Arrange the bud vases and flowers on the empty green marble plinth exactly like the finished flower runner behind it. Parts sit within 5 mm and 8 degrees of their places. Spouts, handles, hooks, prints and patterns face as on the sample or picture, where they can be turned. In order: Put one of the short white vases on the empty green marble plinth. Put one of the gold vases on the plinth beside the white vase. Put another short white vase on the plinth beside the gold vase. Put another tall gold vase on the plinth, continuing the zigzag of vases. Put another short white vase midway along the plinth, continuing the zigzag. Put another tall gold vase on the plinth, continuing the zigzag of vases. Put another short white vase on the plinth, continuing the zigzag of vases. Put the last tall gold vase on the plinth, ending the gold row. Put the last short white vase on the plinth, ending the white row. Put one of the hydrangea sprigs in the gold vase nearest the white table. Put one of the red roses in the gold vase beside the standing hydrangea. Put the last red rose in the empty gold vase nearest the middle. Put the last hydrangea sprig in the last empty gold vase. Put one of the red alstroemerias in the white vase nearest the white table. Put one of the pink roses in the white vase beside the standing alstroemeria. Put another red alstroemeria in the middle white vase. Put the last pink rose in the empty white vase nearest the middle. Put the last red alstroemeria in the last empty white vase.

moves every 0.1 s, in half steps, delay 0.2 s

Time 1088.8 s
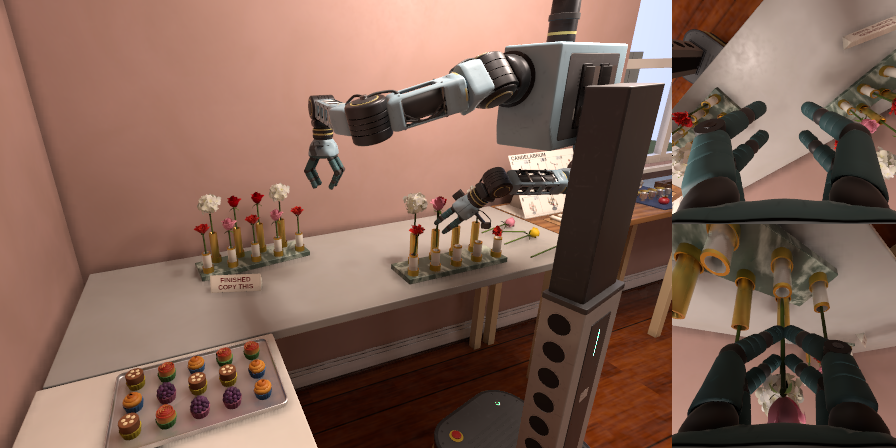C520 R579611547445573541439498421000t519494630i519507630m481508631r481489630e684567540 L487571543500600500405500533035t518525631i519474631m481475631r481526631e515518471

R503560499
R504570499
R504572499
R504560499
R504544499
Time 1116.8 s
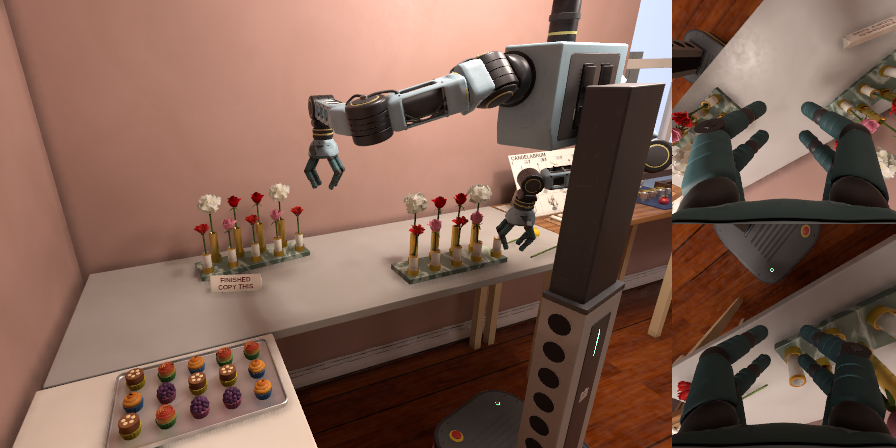C520 R641628551496600508402494521032t519476631i519524631m481524631r481476631e715553526 L487571543500600500405500533035t518525631i519474631m481475631r481526631e515518471

R554498535468540502500
R555498536470540502500
R557496536469540504500
R559496537471542505500
R559496539472542507500
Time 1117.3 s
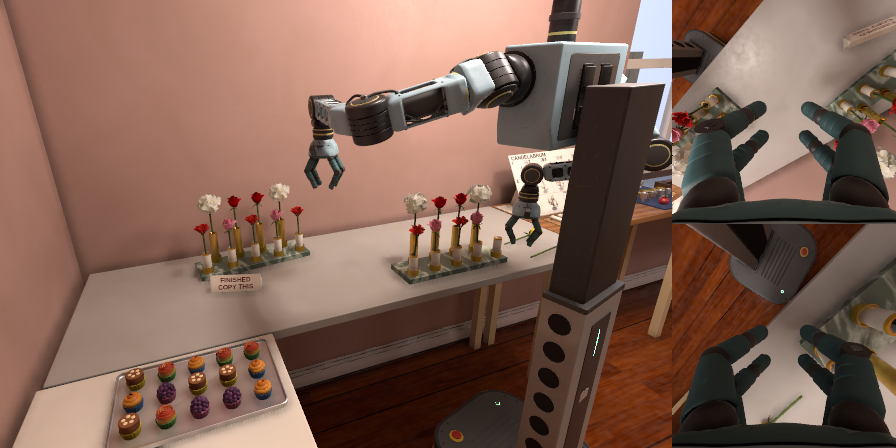C520 R651627557494599489411500545032t519476631i519524631m481524631r481476631e718551528 L487571543500600500405500533035t518525631i519474631m481475631r481526631e515518471

R560496542476544509500
R562496542478544509500
R564496543479544512500
R565498543480544514500
R567498544482544517500
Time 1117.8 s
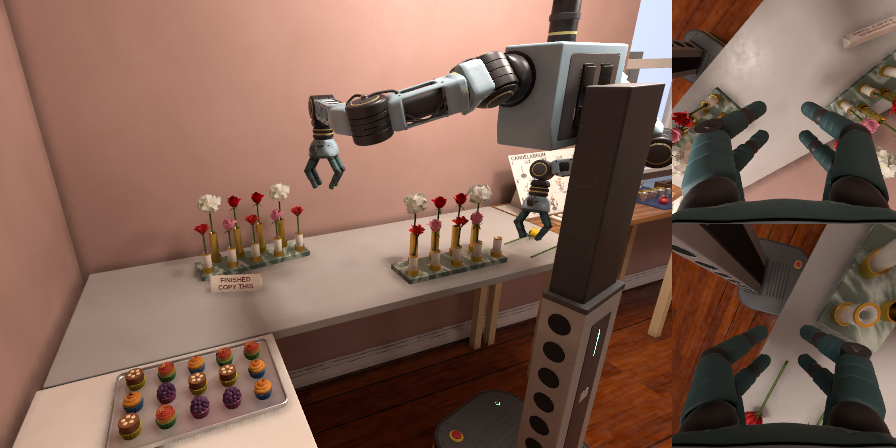C520 R662627565483595475428505569032t519476631i519524631m481524631r481476631e722548528 L487571543500600500405500533035t518525631i519474631m481475631r481526631e515518471

R567500544485544520500
R569500545488544523500e501492485
R569504545489542526500e498498489
R570506543492538529500
R567512540494534530500
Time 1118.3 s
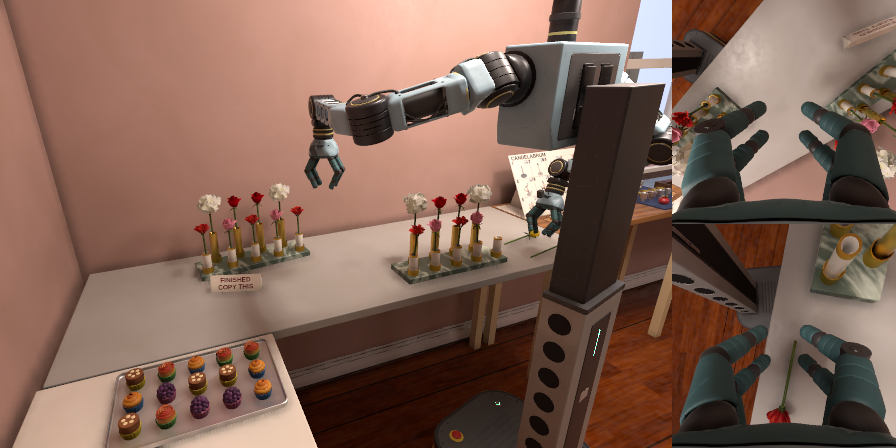C520 R675626574461588473450505587032t519476631i519524631m481524631r481476631e723545526 L487571543500600500405500533035t518525631i519474631m481475631r481526631e515518472

R559518537496526524500
R548524531499516516500
R533520520
R520512511501504503500
hold
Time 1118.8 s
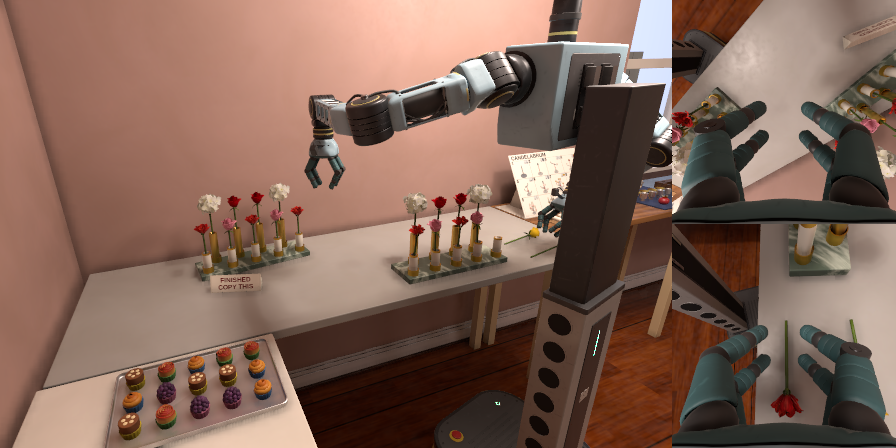C520 R685630582444580478465502594032t519476631i519524631m481524631r481476631e723547528 L487570543500600500405500533035t518525631i519474631m481475631r481526631e515518472

R503502499
hold
hold
hold
hold
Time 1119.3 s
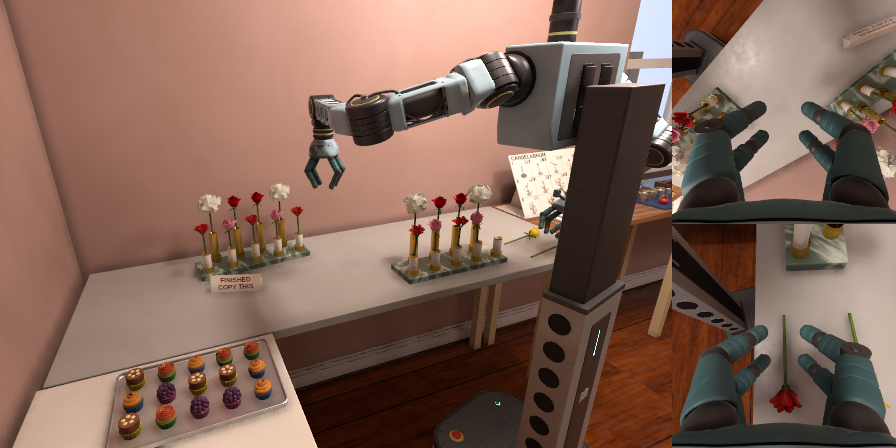C520 R686630582444580478466501594032t519476631i519524631m481524631r481476631e723547528 L487571543500600500405500533035t518525631i519474631m481474631r481526631e515518472

R501500498
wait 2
R503512499500498500500t500505500i500495500m500496500r500505500
R506524502
R509542503498496499500t500505500i500495500m500496500r500505500
R511552504t500505500i500495500m500496500r500505500
R511558504t500505500i500495500m500496500r500505500
R511558504500498500500t500505500i500495500m500496500r500505500
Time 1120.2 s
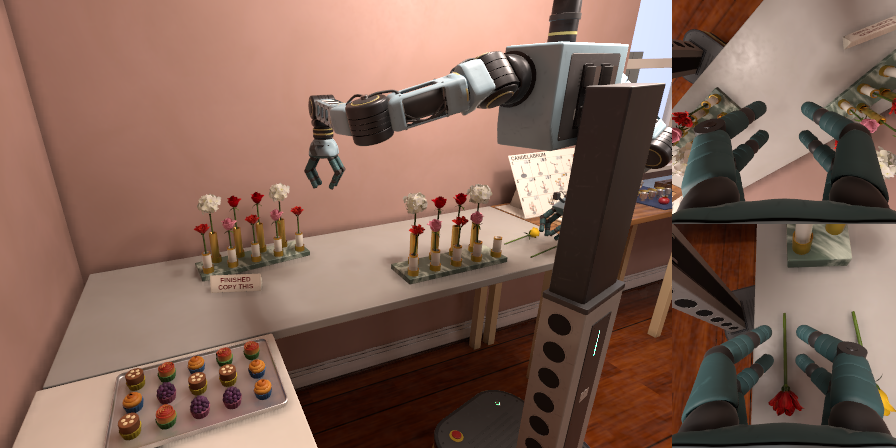C520 R687636582444580477464502593021t519482631i519519631m481520631r481482631e721550531 L487571543500600500405500533035t518525631i519474631m481475631r481526631e515518471

R510548501t500505500i500495500m500496500r500505500
R508536501t500505500i500495500m500496500r500505500
R506522500t500505500i500495500m500496500r500505500
Rt500506500i500495500m500496500r500505500
Rt500506500i500495500m500496500r500505500
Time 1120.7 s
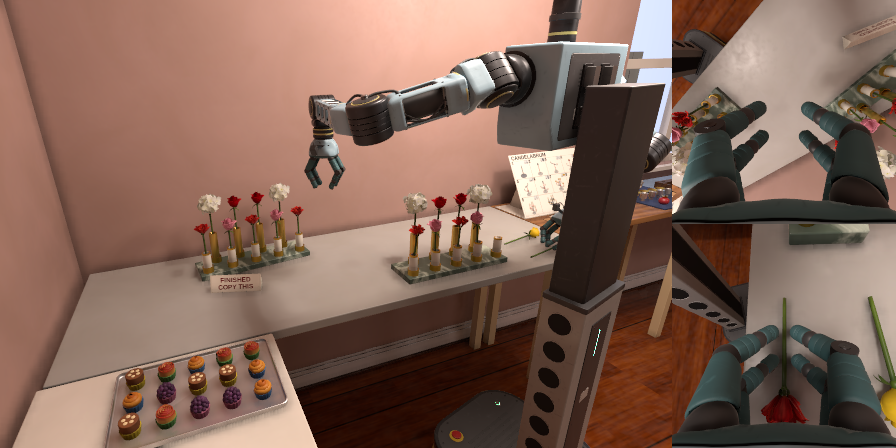C520 R688645583444580476464502593008t519489631i519513631m481515631r481488631e719553536 L487571543500600500405500533035t518525631i519474631m481475631r481526631e515518471

Ri500495500m500496500r500505500
Ri500495500m500496500r500502500
Rt500503499i500496499m500497499r500504499
R501488498t500504498i500495497m500496498r500505497
R501466498503500499500
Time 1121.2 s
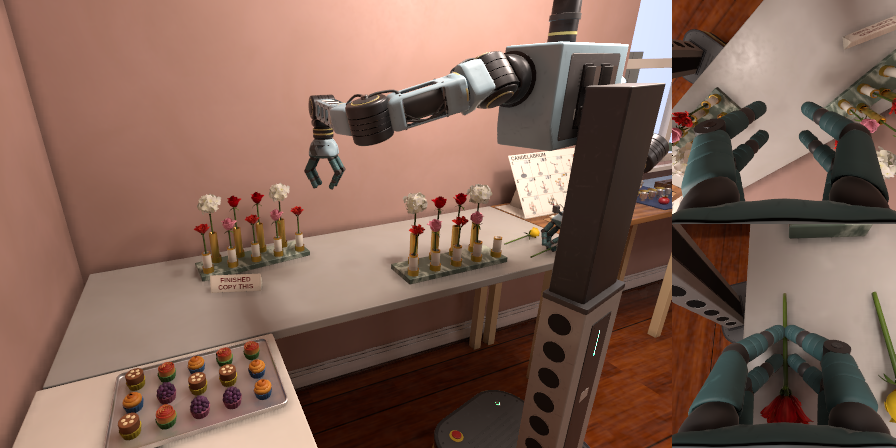C520 R689645583445580476464502593000t519494632i519508632m481511631r481492632e718554537 L487571543500600500405500533035t518525631i519474631m481475631r481526631e515518472

R499450502507498492500
R497446509515492482500
R489454513520488473500
R478462514522484465500
R467470510525480464500
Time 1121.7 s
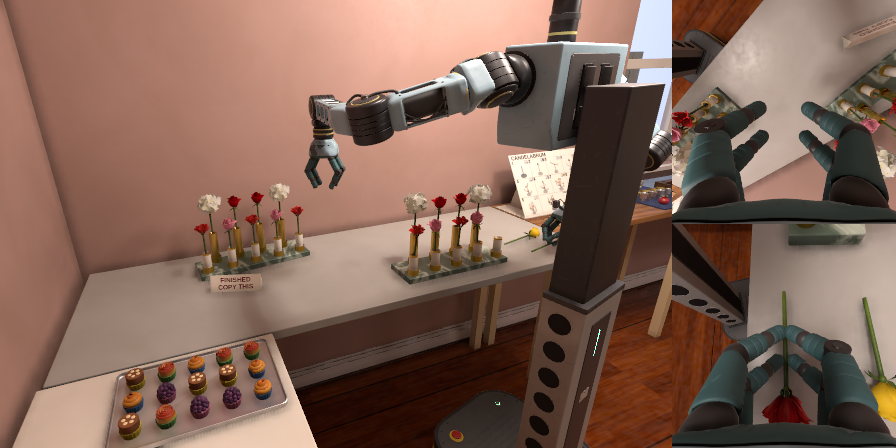C520 R689639584450584479462500592000t519495631i519508631m481511631r481492631e722549532 L487570543500600500405500533035t518525631i519474631m481475631r481526631e515518471

R461474504526478462500
R456474498525476464500t500502498i500496498
R456474493525474464500
R457474490524474466500
R456474485522472465500t500502499
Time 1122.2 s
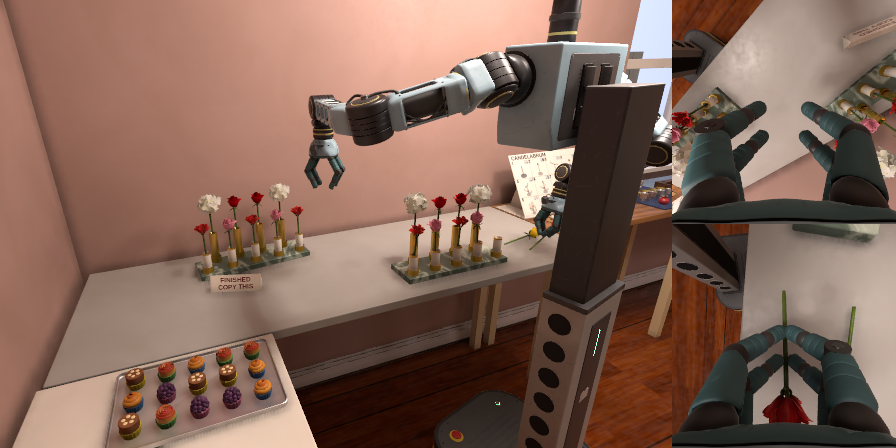C520 R682633585476596489448497585000t519495631i519508631m481511631r481492631e724547529 L487571543500600500405500533035t518525631i519474631m481475631r481526631e515518472

R456474485522470467500
R456472485522468467500e485512499
R457472483523466470500
R456472481522466472500
R455472478520464471500
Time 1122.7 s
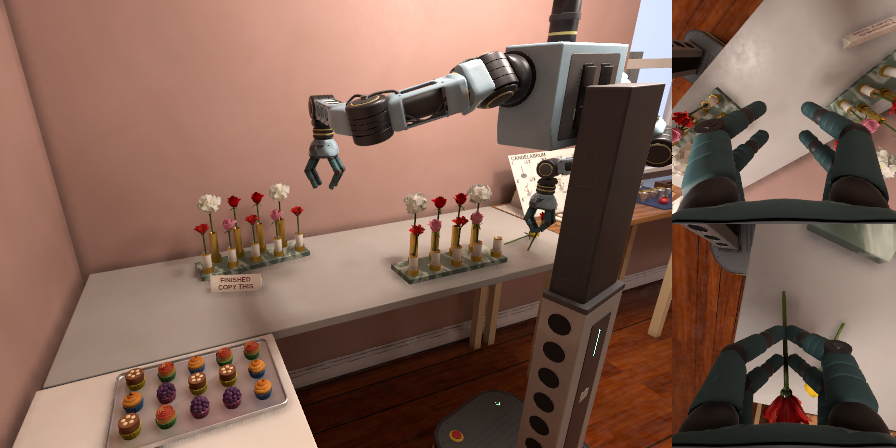C520 R674628583500600502431499573000t519495630i519507630m481511631r481493631e722548528 L487571543500600500405500533035t518525631i519474631m481474631r481526631e515518472

R455470478520462473500
R455470478519460475500
R455470476520458479500
R455470476521458482500
R456470474520456484500i500497498
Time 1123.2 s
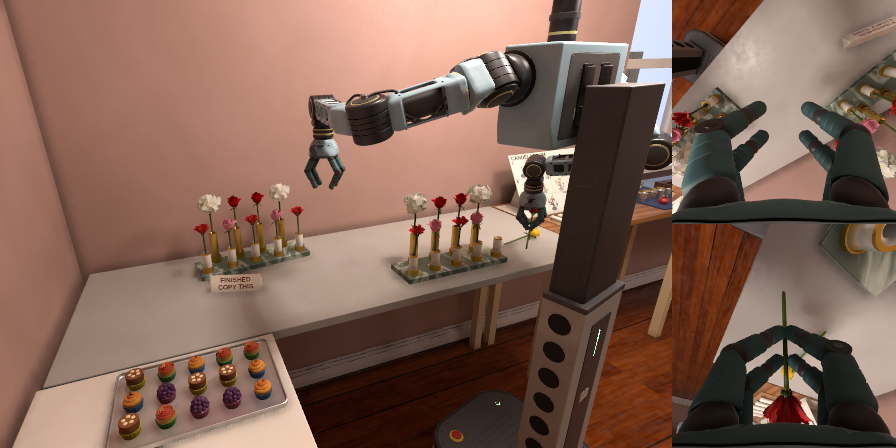C520 R665622579517597518415504553000t519495630i519507630m481511631r481493631e719551530 L487571543500600500405500533035t518525631i519474631m481474631r481526631e515517471

R456470474519456487500
R456470474520456490500
R456470474521454494500i500497499
R456470474522454497500
R458470475523454500500
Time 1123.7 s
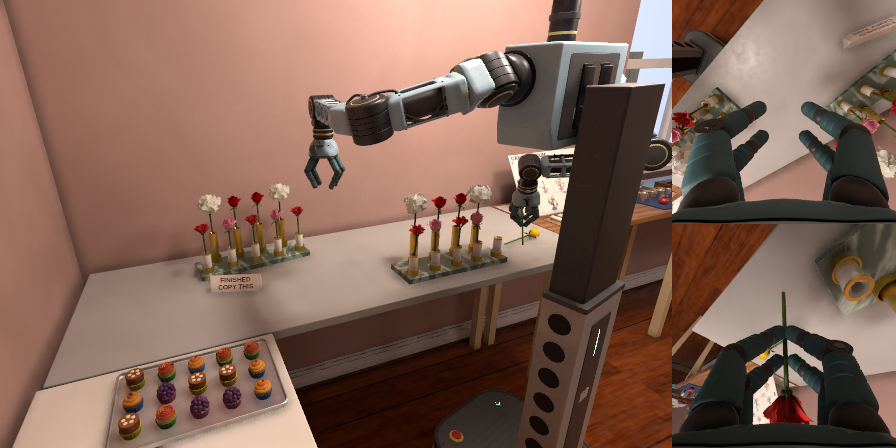C520 R655615574517590539403508523000t519495630i519508630m481511631r481493631e718553533 L487571543500600500405500533035t518525631i519474631m481475631r481526631e515517471

R458470475522456503500
R458472475523456506500
R460472476525456508500
R460474476526458511500
R462474476525462515500
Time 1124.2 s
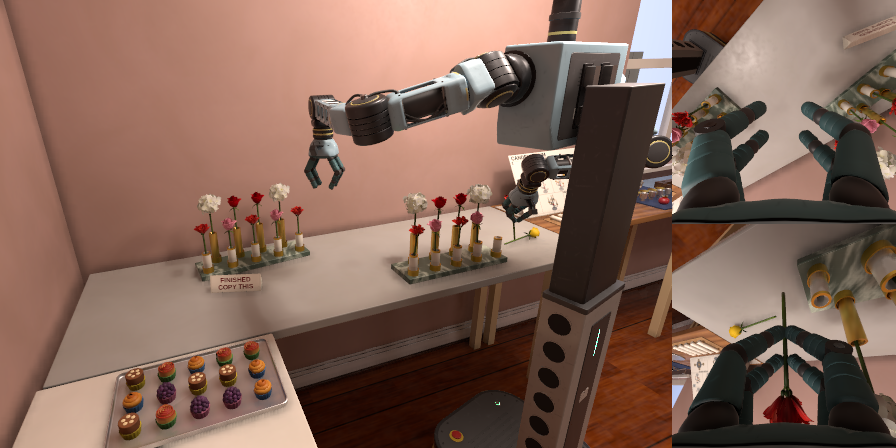C520 R646610570503584555400506496000t519495630i519508630m481511631r481493631e720551535 L487571543500600500405500533035t518525631i519474631m481475631r481526631e515517471

R467480480521470513500
R475488487515478511500
R483496494510486508500
R490500499
hold
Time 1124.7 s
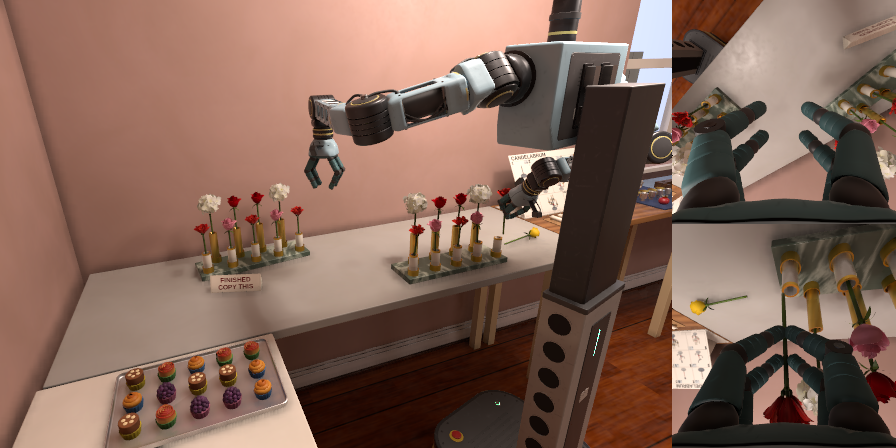C520 R638606567483574565403500475000t519495630i519508630m481511631r481493631e723550538 L487571543500600500405500533035t518525631i519474631m481475631r481526631e515517472

hold
hold
hold
R501502503499500502500
R501506504499500504500
R502510507501500504500
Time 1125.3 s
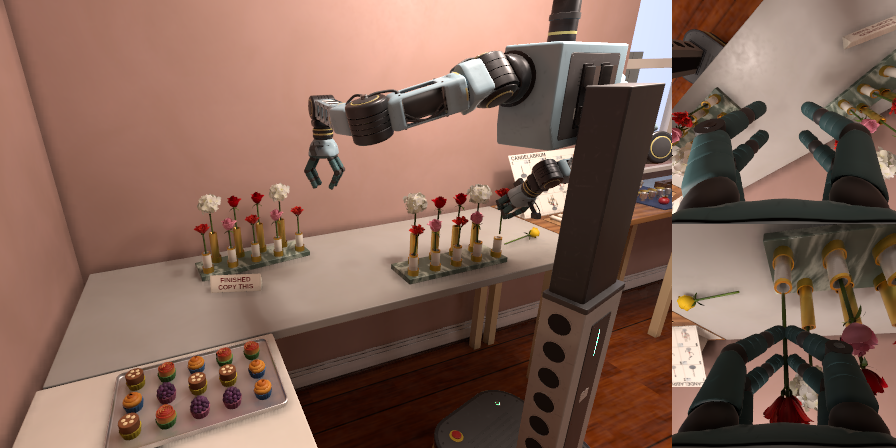C520 R637606567481573565404499473000t519495630i519508630m481511631r481493631e722550538 L487571543500600500405500533035t518525631i519474631m481474631r481526631e515517472

R502512507501500504500
R502518505i500496499
R503528503
R504546501499500502500
R504560499
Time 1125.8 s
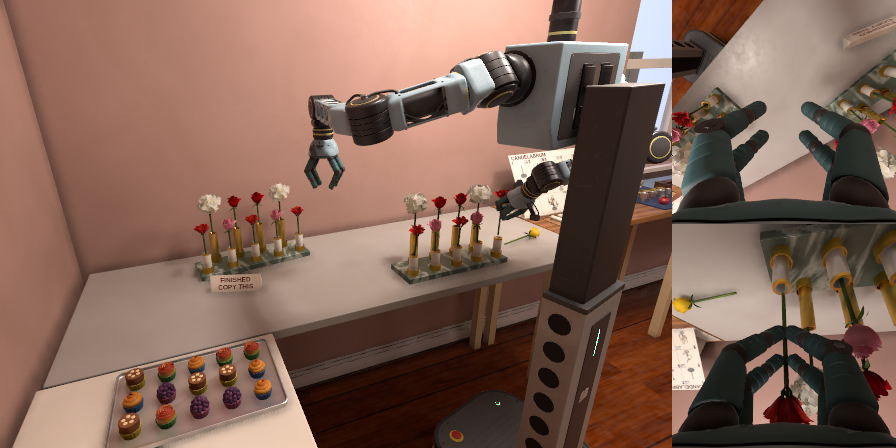C520 R637609568479573566404497473000t519495630i519508631m481511631r481493631e722550539 L487571543500600500405500533035t518525631i519474631m481475631r481526631e515517472

R506570500499500504500
R507572498498500506500
R507560498
R505544498
R504526499
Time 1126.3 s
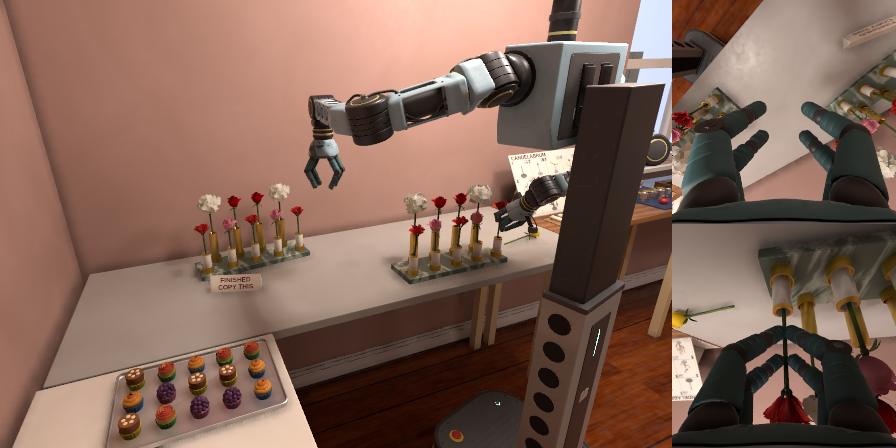C520 R637621568478572565404495473000t519495630i519508631m481511631r481493631e720553540 L487571543500600500405500533035t518525631i519474631m481475631r481526631e515517472

hold
hold
hold
hold
hold
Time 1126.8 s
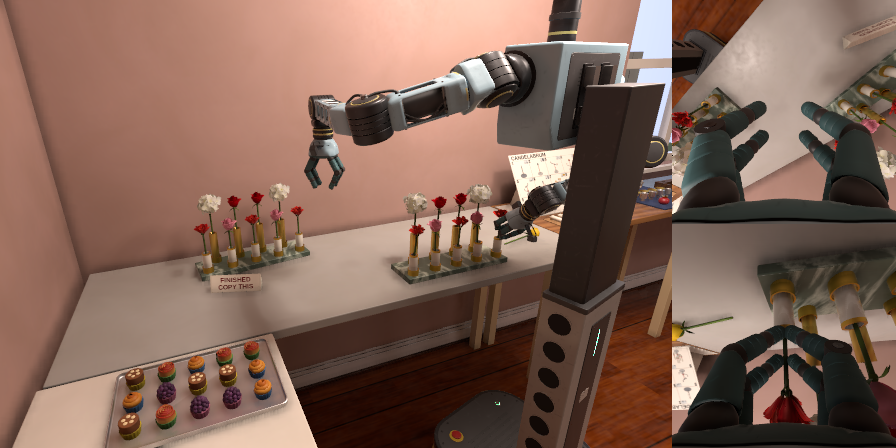C520 R638625568477573565404494473000t519495630i519508631m481511631r481493631e719553540 L487571543500600500405500533035t518525631i519474631m481475631r481526631e515517472

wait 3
R503498497t500500499i500499499m500498499r500502499
Rt500492501i500506500m500504500r500495500
R504498495t500483501i500515500m500510500r500487500
R505500491t500482501i500517501m500512501r500484501
R510498476m500510500
R515494455t500495500i500506500r500493500
R521474431
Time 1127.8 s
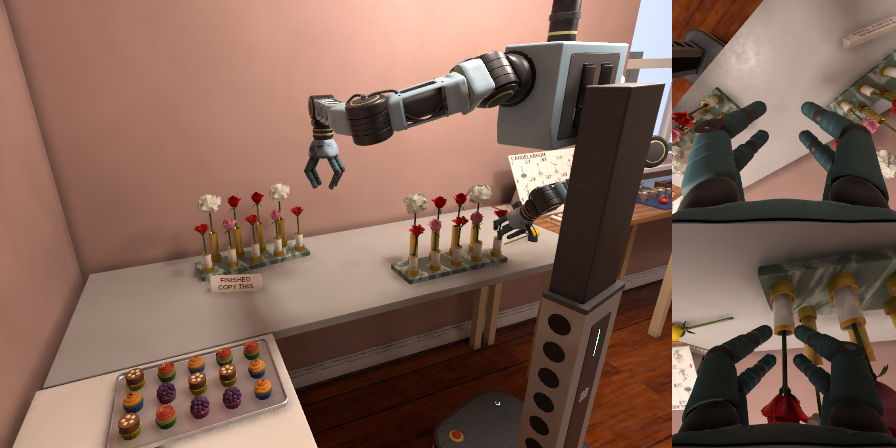C520 R638625567477573565404494473030t519477631i519522631m481521631r481479631e720553539 L487571543500600500405500533035t518525631i519474631m481475631r481526631e515517472

R526452418m500501500
R524444424
R521448439e519478481
R512466464
hold
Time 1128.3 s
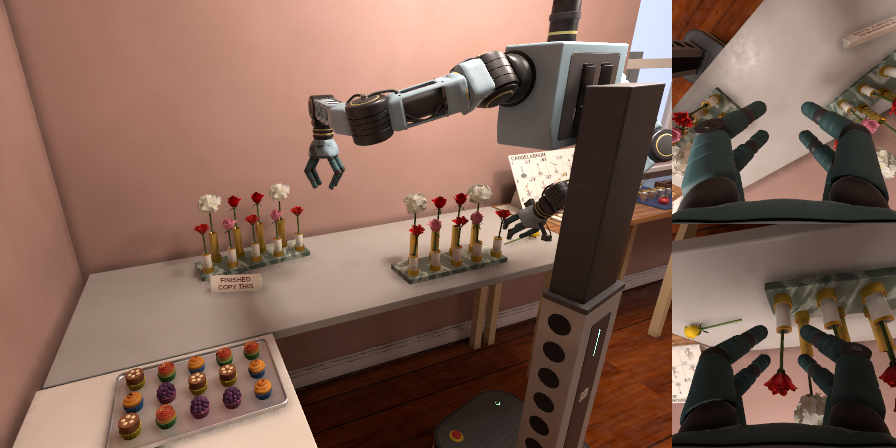C520 R642617553477573565404494473033t519476631i519524631m481524631r481476631e723548534 L487571543500600500405500533035t518525631i519474631m481475631r481526631e515518472

hold
R503498499
hold
hold
hold
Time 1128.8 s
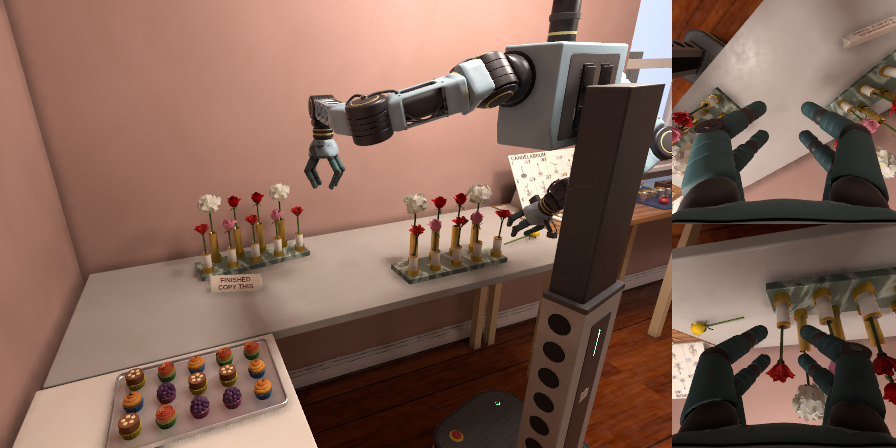C520 R643615551477573565404494473033t519476631i519524631m481524631r481476631e724548533 L487571543500600500405500533035t518525631i519474631m481475631r481526631e515518472

hold
hold
hold
hold
hold
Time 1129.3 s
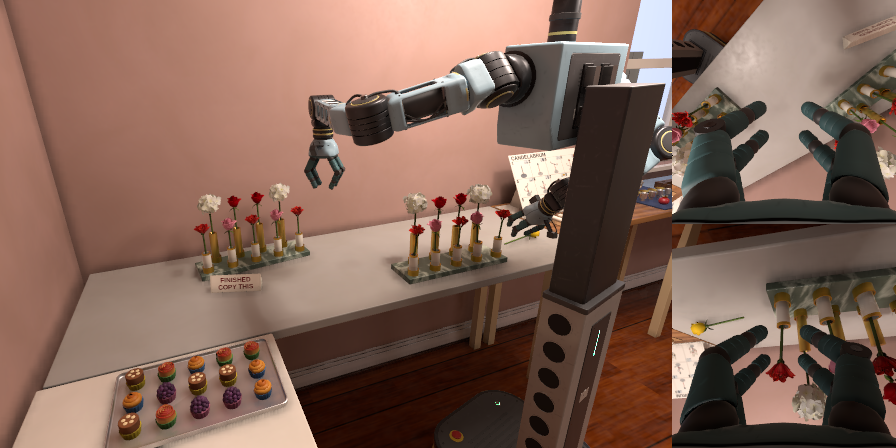C520 R643615551477573565404494473033t519476631i519524631m481524631r481476631e724548533 L487571543500600500405500533035t518525631i519474631m481475631r481526631e515518472

done
